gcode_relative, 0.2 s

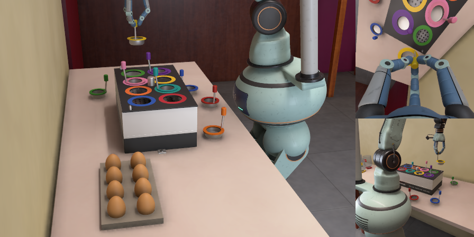R 427 -122 321, 0 -1 -100, 100 1 0, 11, tips 0 -13 146, 11 7 145, -12 7 146. Base. Camera 584 1468 655, -17 -90 -41, -98 19 -1

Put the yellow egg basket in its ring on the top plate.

G91 G1 X-4.3 Y15.9 Z7.4 A-0.1 B-0.1 C-8.3 S0.0
